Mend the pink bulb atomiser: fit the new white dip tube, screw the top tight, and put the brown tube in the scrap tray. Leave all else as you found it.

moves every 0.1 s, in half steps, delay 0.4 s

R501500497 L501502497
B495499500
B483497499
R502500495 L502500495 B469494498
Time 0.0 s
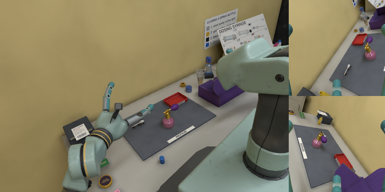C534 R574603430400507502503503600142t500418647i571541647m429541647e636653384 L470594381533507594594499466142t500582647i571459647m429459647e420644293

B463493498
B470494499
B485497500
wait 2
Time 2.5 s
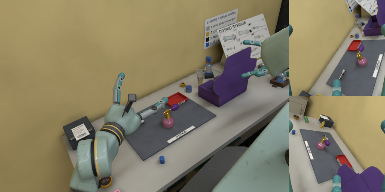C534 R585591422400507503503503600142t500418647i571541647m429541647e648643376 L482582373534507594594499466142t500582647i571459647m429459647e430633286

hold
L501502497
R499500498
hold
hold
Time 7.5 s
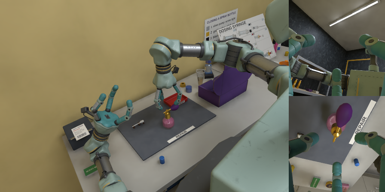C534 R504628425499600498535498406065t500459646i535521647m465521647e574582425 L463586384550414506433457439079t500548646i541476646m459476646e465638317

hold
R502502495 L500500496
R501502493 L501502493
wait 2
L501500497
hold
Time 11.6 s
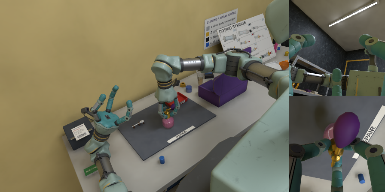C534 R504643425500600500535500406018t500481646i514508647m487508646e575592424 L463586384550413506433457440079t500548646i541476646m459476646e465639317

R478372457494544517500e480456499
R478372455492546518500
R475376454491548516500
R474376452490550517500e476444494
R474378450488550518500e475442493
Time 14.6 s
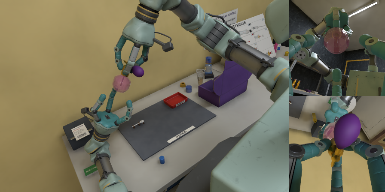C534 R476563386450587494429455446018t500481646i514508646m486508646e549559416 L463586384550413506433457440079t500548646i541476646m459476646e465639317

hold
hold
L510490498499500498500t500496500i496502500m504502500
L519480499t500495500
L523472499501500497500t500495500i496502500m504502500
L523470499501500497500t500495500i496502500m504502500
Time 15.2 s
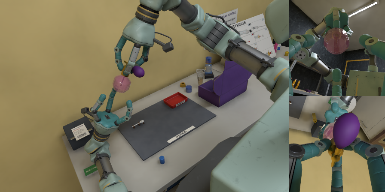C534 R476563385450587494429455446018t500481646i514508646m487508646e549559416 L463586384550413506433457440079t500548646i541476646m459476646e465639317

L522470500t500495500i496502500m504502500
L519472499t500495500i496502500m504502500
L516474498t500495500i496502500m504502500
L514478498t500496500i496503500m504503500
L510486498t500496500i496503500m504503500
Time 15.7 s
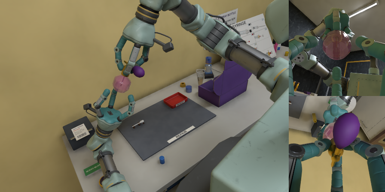C534 R476563385450587494429455446018t500481646i514508646m487508646e550559416 L466582384549413506432458440068t500541646i536479646m464479646e468640317

L506492498t500496500i496502500m504502500
Ri479489487 Lt500496500i496502500m504502500
Lt500496500i496502500m504502500
Lt500496500i496502500m504502500
Lt500501500i500501500m500501500
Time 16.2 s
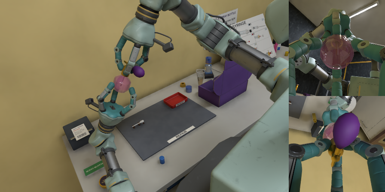C534 R476563385450587494429455446018t500481646i514508646m487508646e549559416 L469577385548413506432458440054t500534646i530483646m470483646e470641318

Lt500492497i489507496m511506496
R501500497503498501500 L501502497498504501500t500482493i478513490m522513490
R501500497510484503500 L501502497491518499500t500476489i471516484m529516484
R501500497520464503500 L501502497480536497500t500477490m528516485
R503500497534438504500 L501500497465562495500
R503498497547416505500 L501500497455582495500t500478491
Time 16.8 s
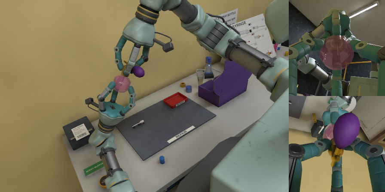C534 R476563385450587494429455446018t500481646i514508646m487508646e549559416 L469577385548413506432458440046t500531646i527485646m473485646e470641318

R505500496557400507500i483484488m524491486 L502502499446600494500i470514485m525518486
R505500496561390508500i485482488m523492487 L502502499439610492500
R506500498564384509500 L502502499436616491500
R506498498564380509500i484481487m522493487 L501502497434618492500
R506498498564380509500e515478500 L501500497434620492500
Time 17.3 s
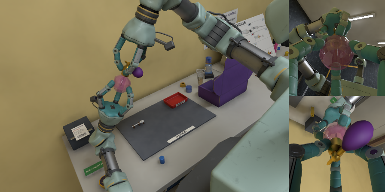C534 R476563385451587493449465421018t500481646i511512646m485505646e551557416 L469577385548413506417452470043t500529645i527486646m476484646e467640317

R504500499566380508500 L501502497434620492500
R504500499566382508500i485480487m522494487 L501502497434620492500
R504500499566380508500 L501502497436618491500
R504498499566380508500 L503502497436618491500i470513484m525519485
R504498500566380508500 L503502497436620491500
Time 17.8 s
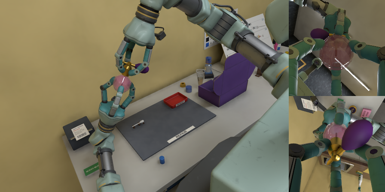C534 R476563385452587493528507404018t500480647i512511646m486506646e556551417 L469577385548413506428464560043t500529645i527486646m476484646e460638314

R503498501566382508500t500518491i485479487m521493488 L503502497434620492500
R503498501566382508500 L503502497435620494500
R502498499566380508500 L502502495437620493500
R502498499566380508500e507486495 L502502495437620493500
R500498500566380508500i485478486m521493488 L502502495437618493500
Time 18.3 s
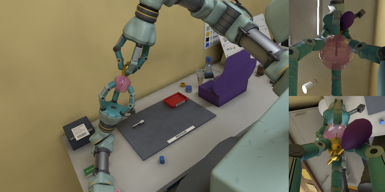C534 R477563385453588493585543471017t500480647i512510646m487507646e559546416 L469577385548412506502508600043t500529645i526486646m475485646e453633312

R500498500566380508500 L503502497435618494500
R500496500567380510500 L503500497435620494500
R500496500567382510500 L503500497435620494500e471446508
R502496499566382508500 L502502495435620494500
R502498499566382508500i485478486m520493489 L501502497435618494500
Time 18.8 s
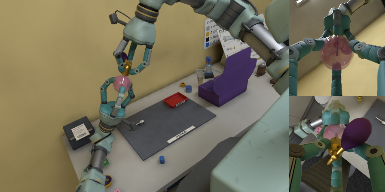C534 R477563386454588494566539564017t500480647i513510646m487507646e562542415 L469577385548412506575544549043t500529646i526486646m475485646e445626311

R501498497566380508500 L501502497434618492500
R501498497564382509500 L501502497437616493500i470513485m525519486
R500496496557396507500m518493490 L501500497443604493500
R500496496548414507500 L501500497455584495500
R503494497532446504500 L501500497471554497500
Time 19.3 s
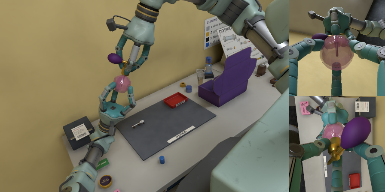C534 R477563386453588496488499599017t500480647i513509646m488508645e564538414 L469577385548412506579540454043t500529646i526486646m475485646e439616312

R506492498i484479486m516492491
Ri481481486m512490492 Li473515486m528517484
Ri479483485m509489493
R503500497i477487486m506487494
hold
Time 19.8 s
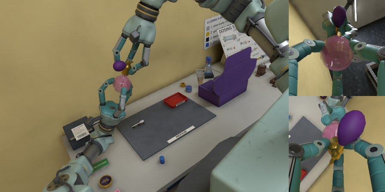C534 R476562386451587495429464561018t500479647i517506647m492509645e566536413 L469577384548412506528509405043t500529646i524484645m473486646e437608314

Ri476488485m506486493 Li475516486m529516484
R504498499
R513484499t501520490i476487485m506485493
R522466502
R532454504497504499500 Li475516486m530515484
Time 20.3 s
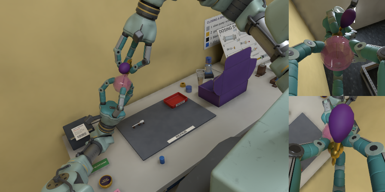C534 R477561386451587496428462558018t500479647i519503647m494510644e566535413 L469577385548412506525507403043t500529646i524484645m472487646e436607314

R536456509495508498500t501520490i479487486m510486492
R538480524491516495500
R537512539489522494500
R537548554483532490500
R537572565480540489500t501521490i483484487m512489492
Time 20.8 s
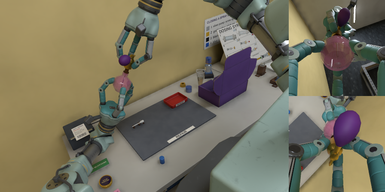C534 R479556387451587496428462558018t500479647i515506646m489508645e569533412 L469577385548412506525507403043t500529646i524484645m473486646e436607314

R534588568477548486500
R532592569477554486500
R532594565476556484500t501521489i484483487m513490492
R532592565478558483500
R534592562478558483500 Li475517486m530515483
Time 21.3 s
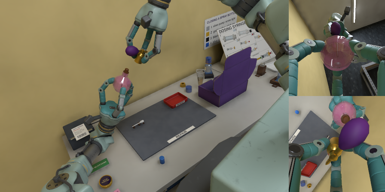C534 R487559395455589496438472573018t500479647i512508645m487506646e576535415 L469577384548413506525507403043t500529646i524485645m473486646e436607314

R533590560481560484500
R535588559481560484500t501521490i485482488
R535586559483560485500
R537586560483562485500 Li473516486m527516485
R538586558485562484500
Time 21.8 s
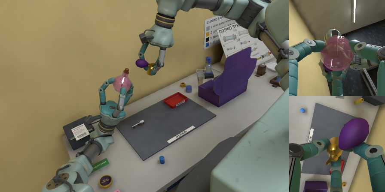C534 R494579410464593497471492595018t500479647i513508645m487506646e582546421 L469577385548413506525507403043t500529646i525485645m474486646e436607314

R541584559485564484500m512491493
R542584556487564484500
R545584557490564485500e515550509
R547582557490562485500e512546508
R549582558492562486500t501521489i485481487
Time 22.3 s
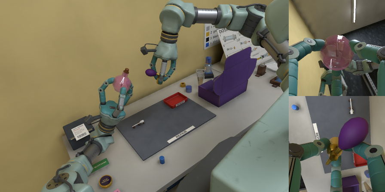C534 R502597424474596498515507599018t500479647i513508646m487506646e586555424 L469577385548413506525507403043t500529646i526486646m475485646e436607314

R552582559492562486500
R555584557494562485500
R559584556494562485500
R563584554497560486500 Li472515486m527517485
R564586552499558487500
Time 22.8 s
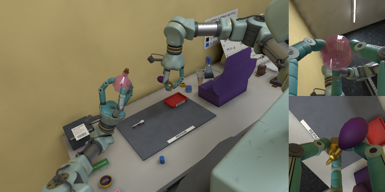C534 R511615436484599498559511580018t500479647i513507646m487506646e590565425 L469577385548413506525507403043t500529646i526486646m475485646e436607314

R561588544499554487500
R555586536500548489500
R538576524501538491500
R522562513502528495500
R510538503
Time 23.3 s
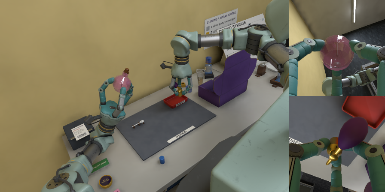C534 R524633449494600499589506546018t500479647i513507646m487506646e595573426 L469577385548413506525507403043t500529646i526485646m475485646e436607314

R504518499
Rt501522489i486482488
R500500496500500500500
hold
R501502497500498500500
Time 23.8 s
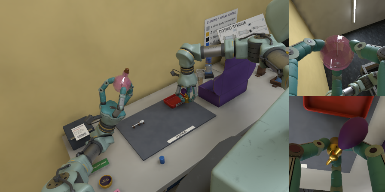C534 R532648455500600500598500520018t500479647i513507646m487506646e596581426 L469577385548413506525507403043t500529646i526485646m475485646e436607314

R501506497500490500500
R502512499498480501500
R504518499498470501500
R504520499496462501500
R504522499497458503500
R502520499497458503500
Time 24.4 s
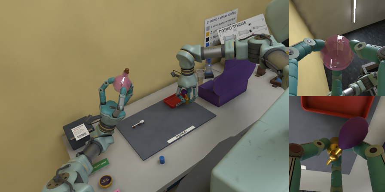C534 R532649455500600500598500522018t500479647i513507646m487506646e597581426 L469577385548413506525507403043t500529646i526485646m475485646e436607314

R502520499499464503500
R502520499499472503500
R501524497498482501500
R501526497t501522488m511490493
R501520497
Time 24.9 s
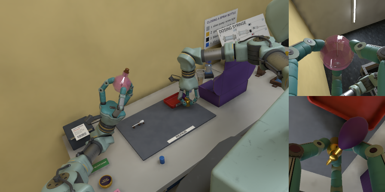C534 R533653455499600498588502548018t500479647i513507646m487506646e597582426 L469577385548413506525507403043t500529646i526485646m475485646e436607314

hold
hold
hold
R501502497t500511495i492492495m506495497
Rt500500501i499500500m501500500
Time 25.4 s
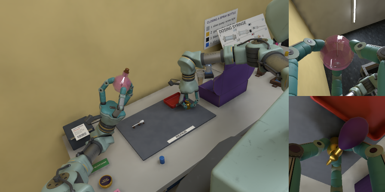C534 R533658455498600496582503557018t500479646i513507646m487506646e596585426 L469577385548413506525507403043t500529646i526485646m475485646e436607314

Rt500499500i501501500m499501500
Rt500498500i503501500m498501500
Rt500497499i503501500m497502500
Rt500493499i509504500m490506500
Rt500487499i514508500m485509500
Rt500492500
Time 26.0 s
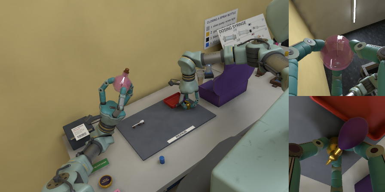C534 R533658455498600496582503557021t500476647i514509646m486508646e596585425 L469577385548413506525507403043t500529646i526485646m475485646e436607314

hold
hold
R499498498500520500500i503502501
R499496498500554500500
R501484497499566498500
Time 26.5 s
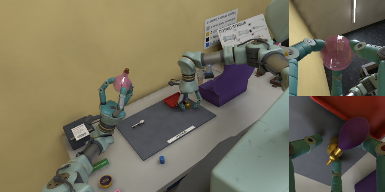C534 R533658455498600496582503557050t500465646i527516646m472516646e596585425 L469577385548413506525507403043t500529646i526485646m475485646e437607314

R500466496499550498500i501500500
R500444496i500499500
R500432496
R496426495501500502500i499500500
R489422494
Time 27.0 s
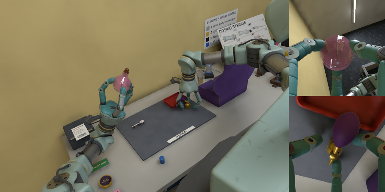C534 R533657455498600497594503533053t500465646i530518647m470517646e596585425 L469577385548413506525507403043t500529646i526485646m475485646e437607314

R470418480500500506500
R445414460499500509500
R425408437499500513500
R416400420498500516500
R418394410499500518500
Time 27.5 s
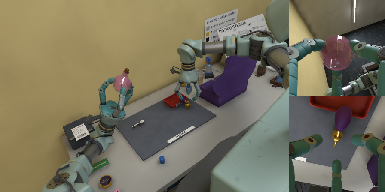C534 R532642455497600497596504528053t500465646i530518647m470517646e598578426 L469577385548413506525507403043t500529646i526485646m475485646e436607314

R427388404499500518500
R433384404499500518500
R440380404499500518500
R444380404499500520500
R449378404497500520500
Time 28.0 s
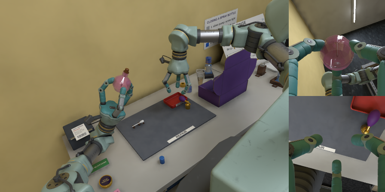C534 R516621441487599496595514528053t500465646i530518647m470517646e593570426 L469577385548412506525507403043t500529646i526485646m475485646e437607314

R451376405497500520500
R453374405497500520500
R454374407499500520500
R455374404499500520500
R453376405499500518500
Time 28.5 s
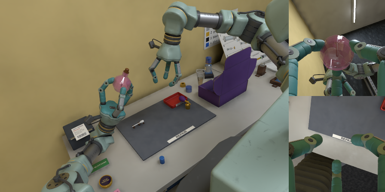C534 R503596421473596496592527527053t500465646i530518647m470517646e587560425 L469577385548412506525507403043t500529646i526485646m475485646e437607314

R453378405499500518500
R453390409498502516500e435442466
R456408417499500513500
R458438433499500509500
R463474452499500507500
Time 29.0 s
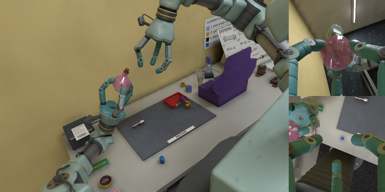C534 R493568401460591495588540527053t500465646i530518647m470517646e578548421 L469577385548412506525507403043t500529646i526485646m475485646e437607314

R473498470
hold
R495504493501500502500
hold
R501502497
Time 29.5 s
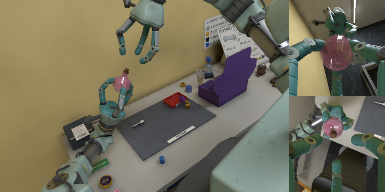C534 R483553387453588495584547526053t500465646i530518647m470517646e567538414 L469577384548412506525507403043t500529646i526485646m475485646e436607314

hold
R499508498t500505500i496497500m504498500
R495518498
R490528497499500503500t500505500i496497500m504498500
R488532496t500505500i495497500m504498500
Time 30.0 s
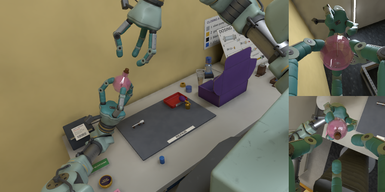C534 R482554386452588495584548526053t500465646i530518647m470517646e565538414 L469577384548412506525507403043t500529646i526485646m475485646e436607314

R488530496t500505500i495498500m504498500
R488528496t500505500i495498500m504498500
R488526496t500505500i495497500m504498500
R488526496t500505500i496497500m504498500
R492520497t500505500i495497500m504498500
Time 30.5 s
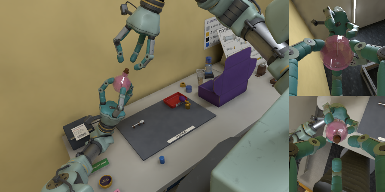C534 R480558386451587494583549526040t500473646i524514647m475514646e564541415 L469577385548412506525507403043t500529646i526485646m475485646e436607314

R497512497t500505500i495497500m504498500
Rt500505500i495497500m504498500
Rt500505500i495497500m504498500
Rt500505500i495497500m504498500
Rt500505500i495497500m504498500
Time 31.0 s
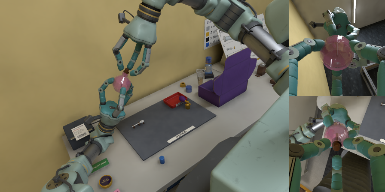C534 R477563385451587494583549526025t500480646i517510647m481511646e562544416 L469577385548412506525507403043t500529646i526485646m475485646e436607314

Rt500505500i495497499m504497500
Rt500499500i499499499m504497500
Rm504497500 L501500497
Rm504498500
Rm505498500
